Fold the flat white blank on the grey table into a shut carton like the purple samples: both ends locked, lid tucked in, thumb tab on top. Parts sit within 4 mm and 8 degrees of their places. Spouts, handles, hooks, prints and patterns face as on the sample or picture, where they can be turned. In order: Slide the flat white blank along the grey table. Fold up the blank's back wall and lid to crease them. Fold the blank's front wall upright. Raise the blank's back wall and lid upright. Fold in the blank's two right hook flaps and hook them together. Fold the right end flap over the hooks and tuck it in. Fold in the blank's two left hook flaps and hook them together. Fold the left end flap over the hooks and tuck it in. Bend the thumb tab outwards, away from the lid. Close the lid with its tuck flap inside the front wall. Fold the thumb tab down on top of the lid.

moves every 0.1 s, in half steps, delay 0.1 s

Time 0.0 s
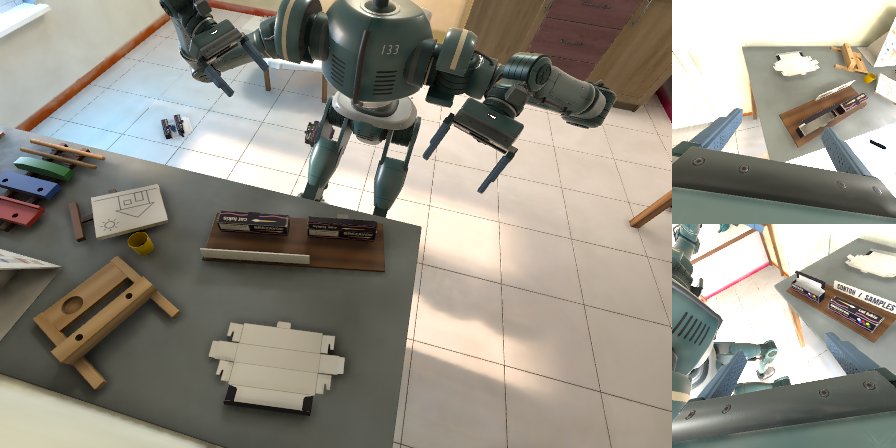C555 R455615428569558457443506418110e406645494 L561614356448563442424497565110e653611414

hold
R500496500 L500496500
R500484500e500484500 L500484500e500484500
R500468500e500468500 L500468500e501466502
R500454500e500454500 L500454500e499456498
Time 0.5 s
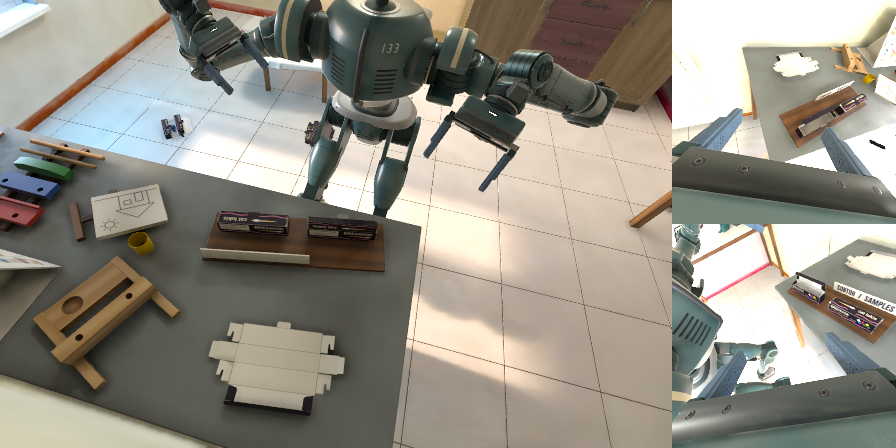C555 R455611428569558457443506418110e406641494 L561610355448563442424497565110e653608413

R500446500e496446498 L500444500e498456494
R500448500e497448500 L500450500e499456496
R500454500e500454500 L500452500e499456498
R500456500e500456500 L500458500e500454500
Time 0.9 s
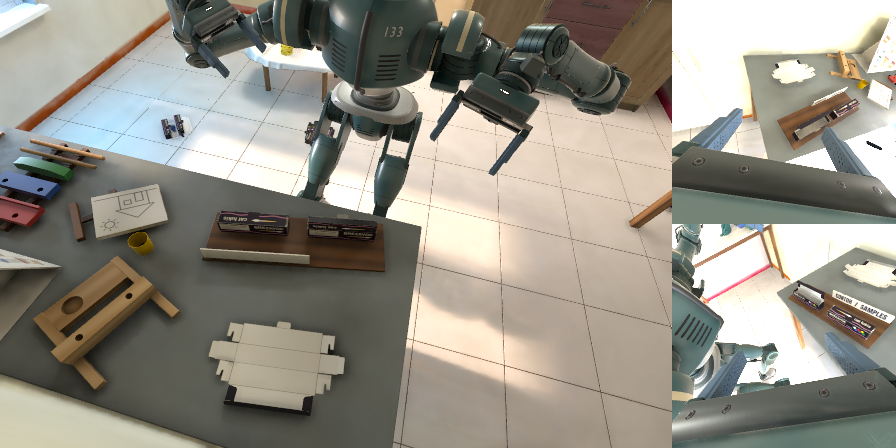C555 R455602428569558457443506418110e405633493 L561601356448563442424497565110e653601413

R500456500e500456500 L500456500e500456500
R500456500e500456500 L500456500e500456500
R500456500e500458500 L500458500e501456502
R500462500e503462500 L500462500e503456503
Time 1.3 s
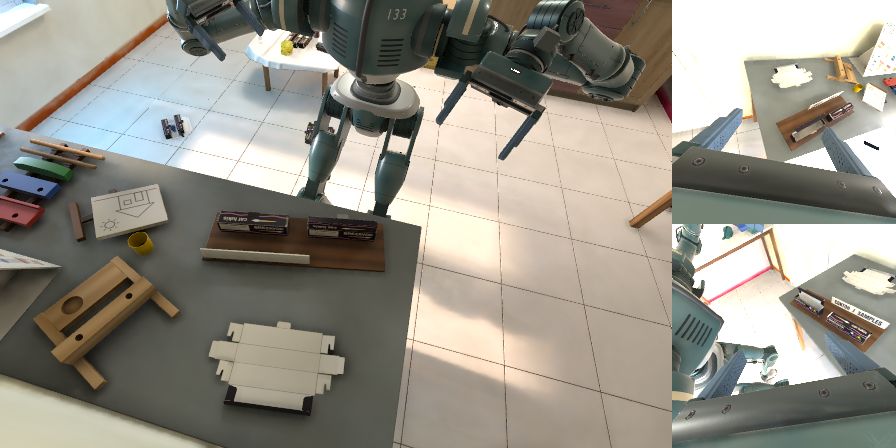C555 R455591428569558457443506418110e405621493 L561590355448563442424497565110e653589413

R500474500e507474502 L500474500e505460509
hold
hold
hold
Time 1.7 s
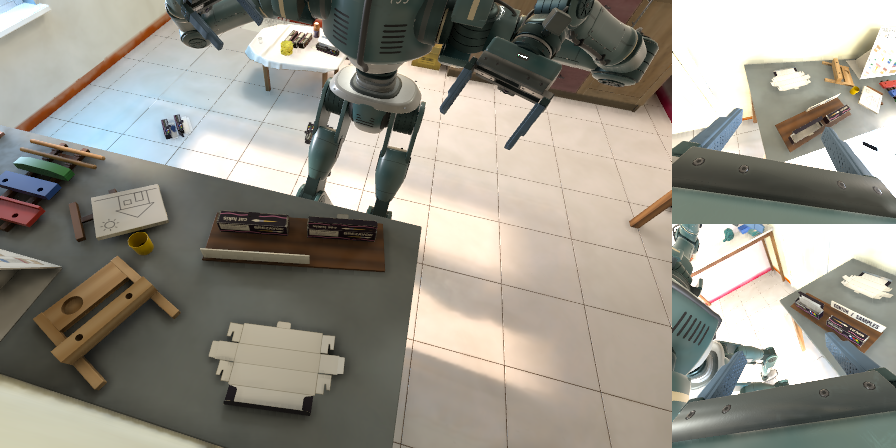C555 R455588428569558457443506418110e406618494 L561587356448563442424497565110e654584414

hold
R500498500
L500498500 B501500500
B507497502
B519493506
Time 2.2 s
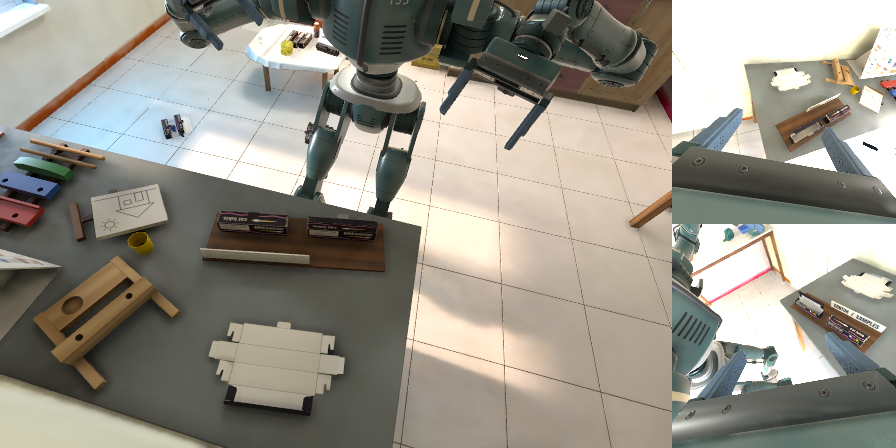C555 R455588427569558457443506418110e406618494 L561587355448563442424497565110e653584414

B532489510
B544486513
B553482516
B559480518
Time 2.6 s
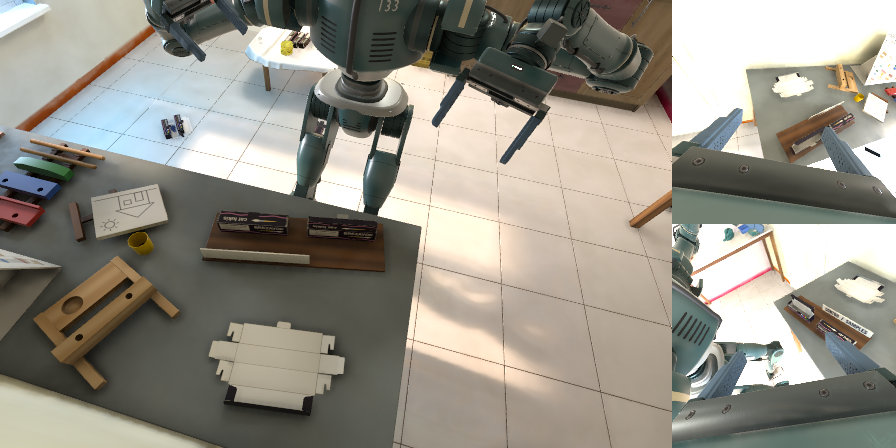C555 R446588411571558459446506416110e394618475 L555587342450563440422497562110e644584404

B562479519
B562480518
B558481517
B552483516
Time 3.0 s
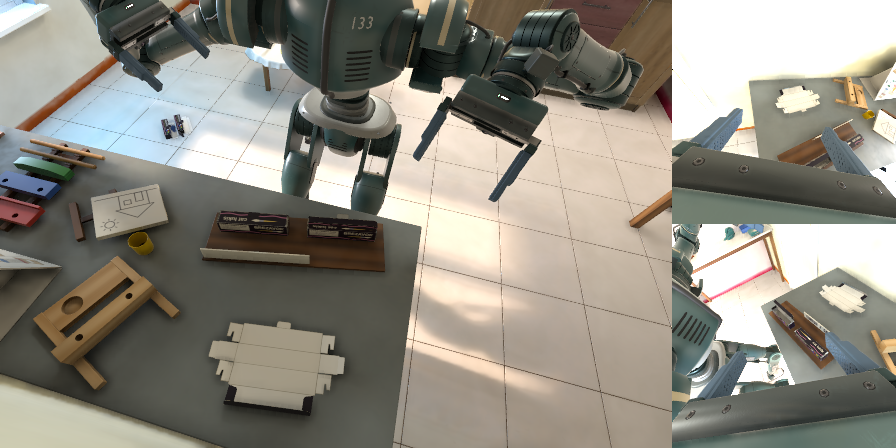C555 R432588385573558463451506413110e378618446 L545587322453563438419497558110e631584389

B543485513
B532489510
B519494506
hold
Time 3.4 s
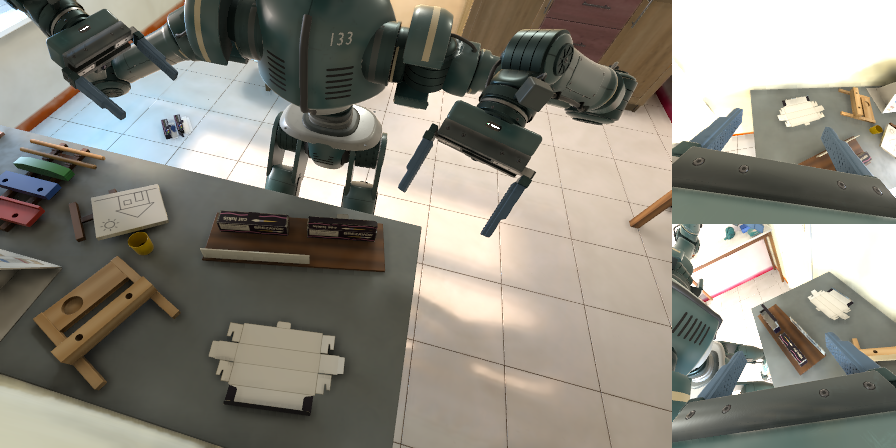C555 R426588369574558466454506411110e369618429 L540587311455563437417497556110e624584380

hold
hold
hold
hold
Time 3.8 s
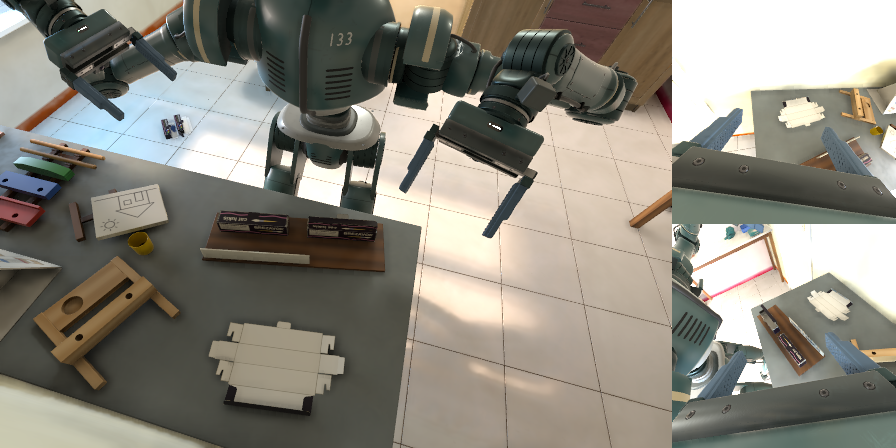C555 R426588370574558465454506412110e370618430 L540587311455563436417497556110e625584380

hold
hold
R508500481500496503460 L479500484500510490460
R516500459500492503460 L455500467499520480460
R519502438500490503460 L430502449498524476460
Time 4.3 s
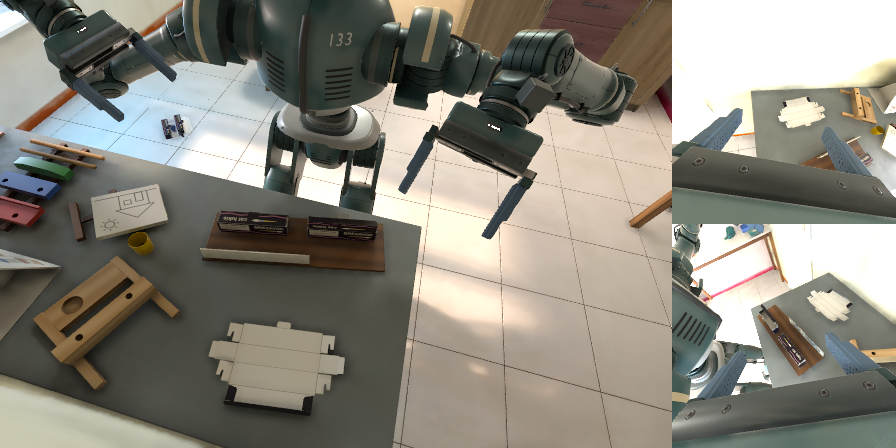C555 R427588368574559467455505411106e368615427 L538587309455565438420501559103e621585371

R523506430500490503460 L418504440497524474460
R526512427498490504460 L413514437495524475460
R526520425498490504460 L416526437497522477460
R526532427498490504460 L423546444497522477460
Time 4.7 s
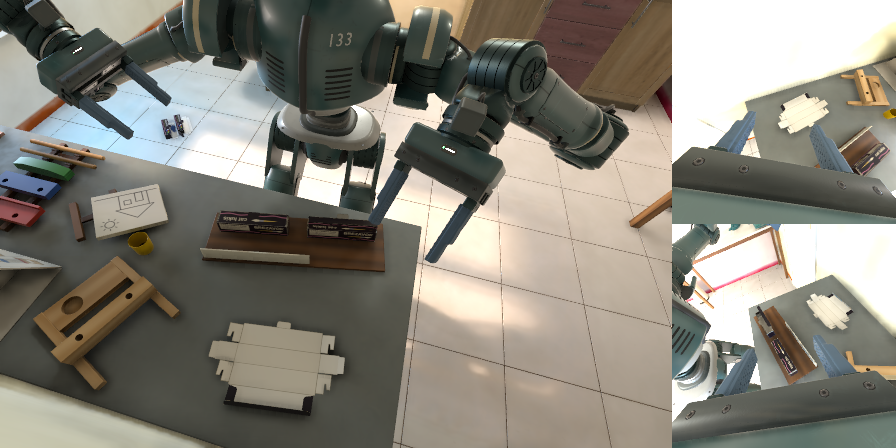C555 R431589355575560472461505408074e369612416 L523588299457571444431514571072e608587352

R524542431498490504460 L430562449495524475460e436508449
R522552438498490504460 L438576452495524475465e446512462
R521560444500490503463 L445584457498522476500
R519568451500490503500 L450590461498522476500
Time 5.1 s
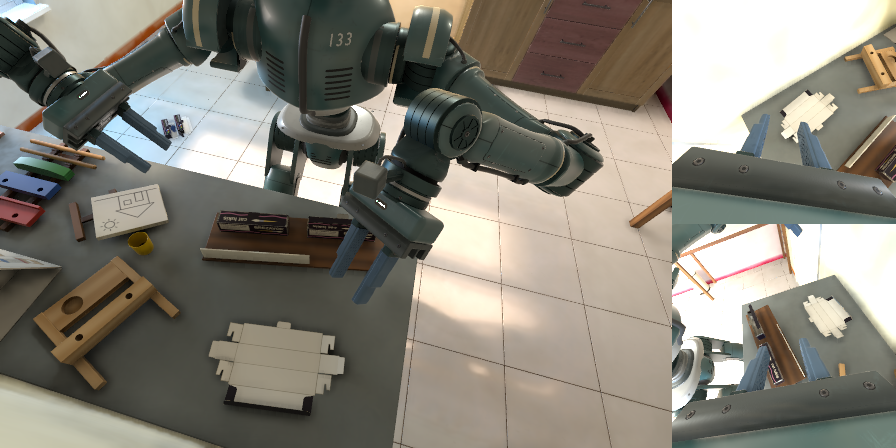C555 R437599339575563478470503405034e376617402 L506603287462578450450528582031e590590339

R517570455498490504500 L454594465497524477500
R516572456498490504500 L455594467497524477500
R516572456498490504500 L458594467497524477500
R514574457498490504500 L457594466497524477500
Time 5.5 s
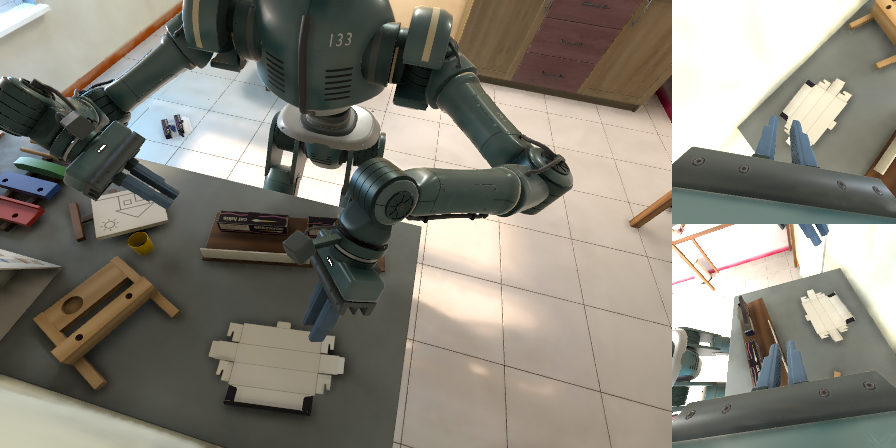C555 R440614329575564484477502403010e382622397 L496622280468583455470536588019e579596334

R513574459498490504500 L458596467498522476500
R513570461499490506500 L459596469498522476500
R512564464499490506500 L460592470497524477500
R510550471498490504500 L468576477497524477500
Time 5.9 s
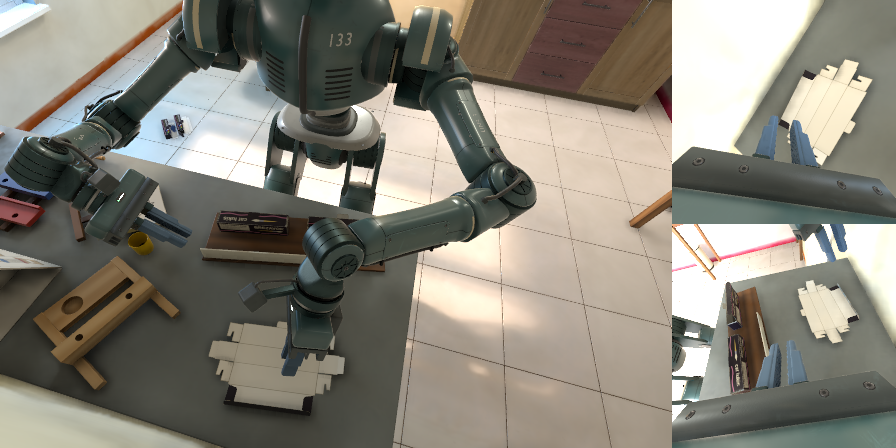C555 R443627322574566488484501401010e386625394 L489640274475587458489540591019e569599332

R508536481500492503500 L476552483497522477500
R504520489500494503500 L487524490497514484500
hold
hold
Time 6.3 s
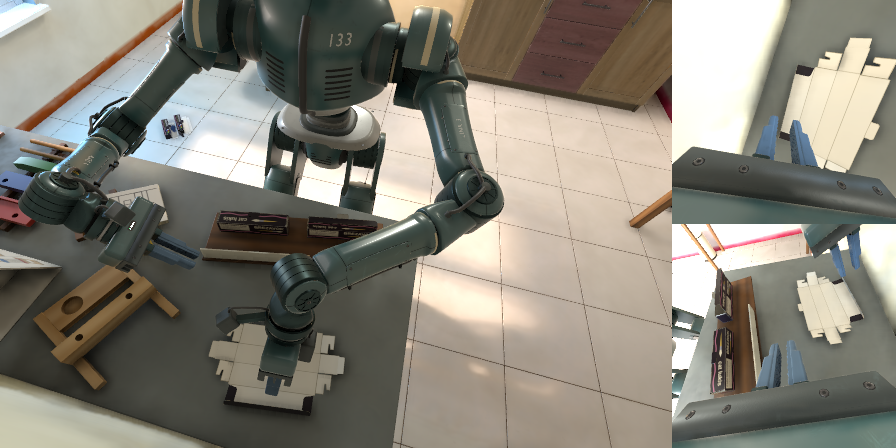C555 R444636317573568493490500400010e390626390 L483652271482590460510542590019e559602330

hold
hold
hold
L497522493503500500500
L492546484
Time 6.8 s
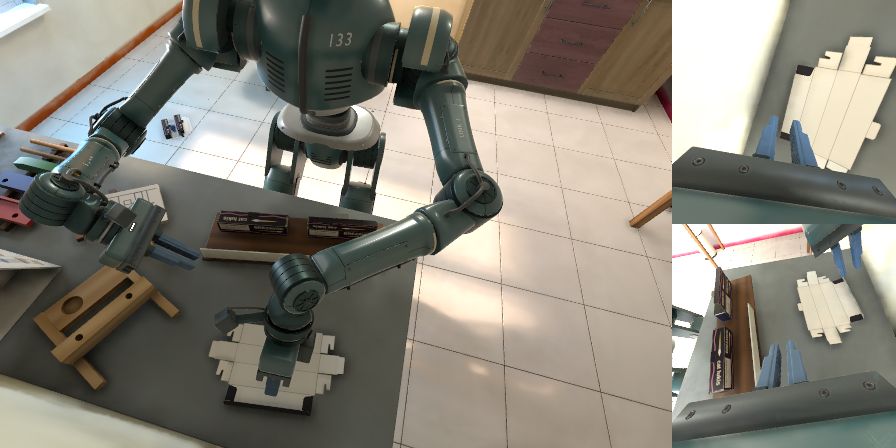C555 R444636317573568493490500400010e390626390 L483652271482590460510542590019e558602330

R500500500 L484570477506500501500
L482578471
L485568476504500499500
L491548482504500499500
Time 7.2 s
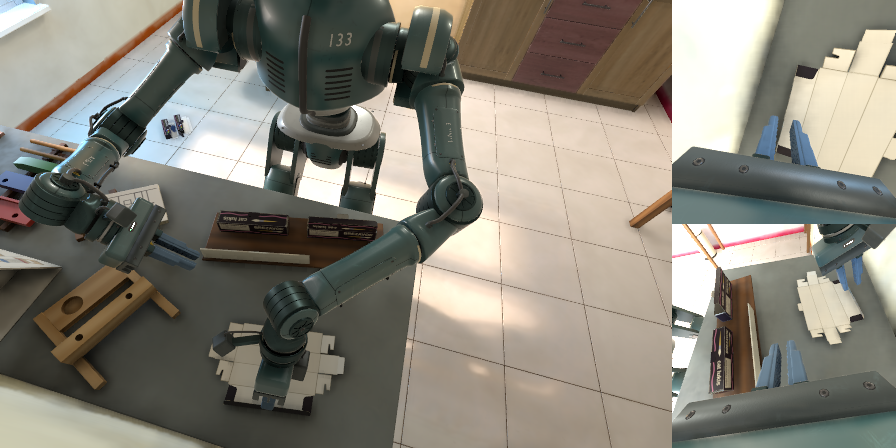C555 R444636317573568493490500400010e389626390 L480666266482591463510539592019e549608331

L494522489
L497508497
hold
L501500502500500500497
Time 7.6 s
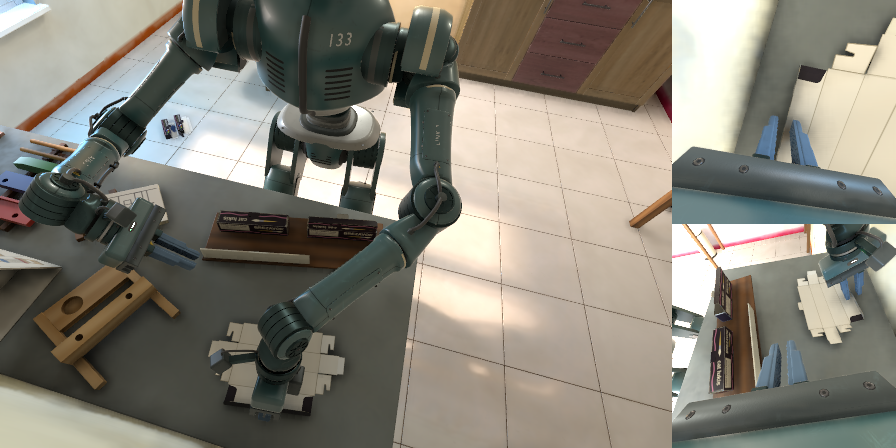C555 R444636317573568493490500400010e390626390 L479671264482592465510537592019e546609332

hold
L500500500500500500497
hold
L500500500500500500497
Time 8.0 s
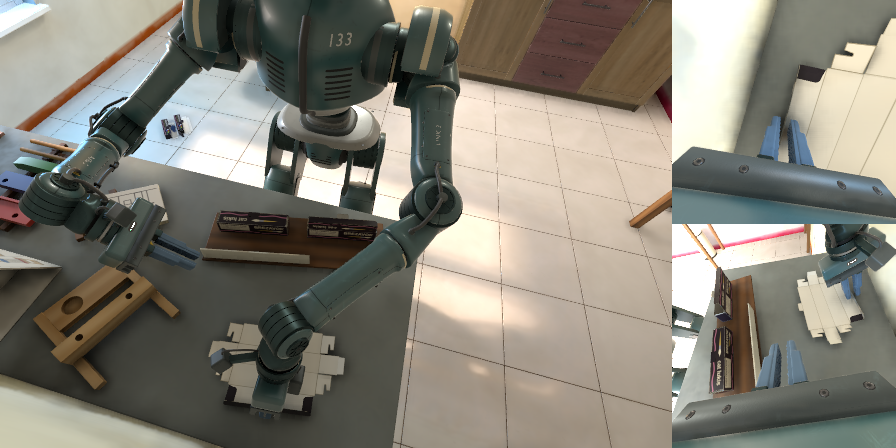C555 R444636317573568493490500400010e390626390 L479671264482592465510537592013e546609332

L500500500
L500500500500500500497
hold
L500500500500500500497
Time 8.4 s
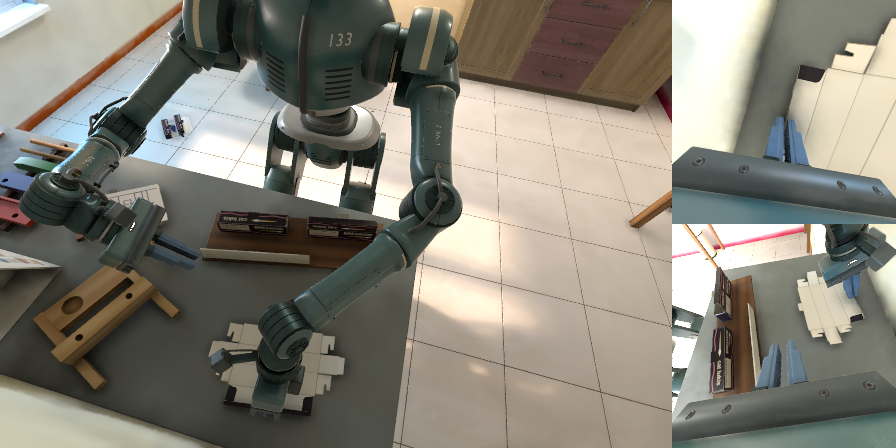C555 R444636317573568493490500400010e390626390 L479671264482592465510537592002e546609332

hold
hold
R506504498 L509498514
R513506497 L518498529500498500500
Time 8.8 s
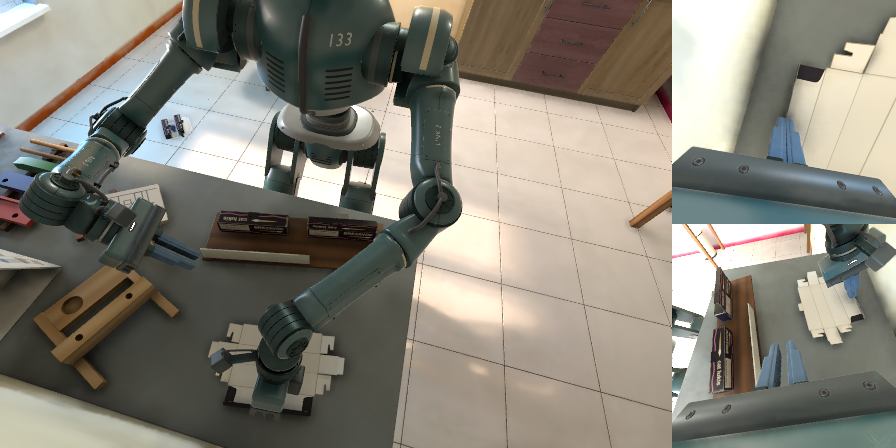C555 R444636317573568493490500400010e390626390 L479671264482592465510537592000e547609332

R520510496 L530498543500496500500
R523512497e516512495 L534498552500496500500
R525514495500498500500 L535500556500496500500
R526512494 L535502556
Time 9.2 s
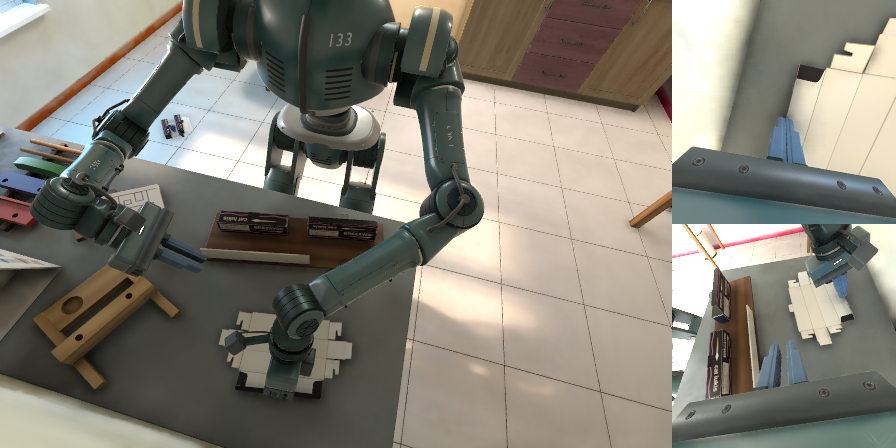C555 R448638317573568493490500400010e392627389 L485670272483592464508538592000e557609332

R525514495 L535504556502496499500
R525514495 L534504555
R525514495 L527504545500498500500
R525514495500498500500 L521504532501496502516
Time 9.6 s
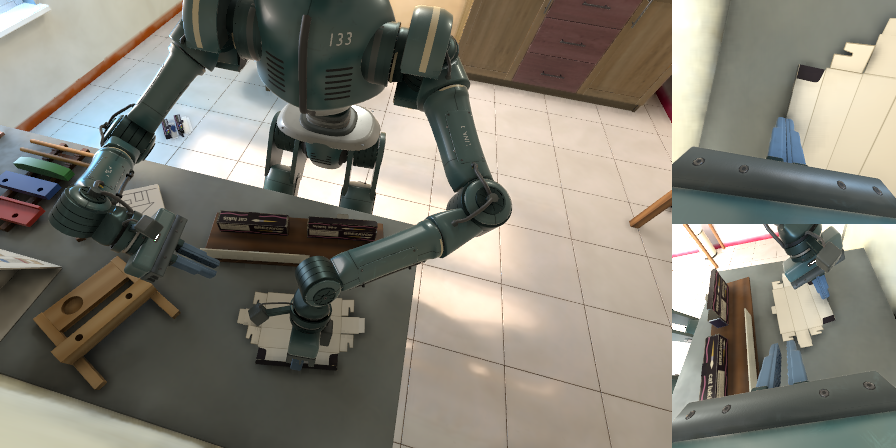C555 R454641315573568494491500400010e395629387 L493670285484592463506538592000e571610335

R525514495 L510502515
R526514494 L502498506
R525514495 L499480508
R525512495 L500460513501502502540
